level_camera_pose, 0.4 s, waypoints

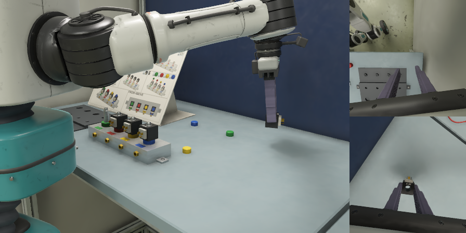R 273 262 905, 12 99 -4, -32 1 -95, 33. L -554 203 1146, 0 100 0, -80 0 60, 46. Base. Camera 339, 0 28 96, 100 -1 0
R568565476512599496468501405033 L361551536500600500420500560046 B500500500

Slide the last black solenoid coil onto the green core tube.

R543561480509599492431500428000
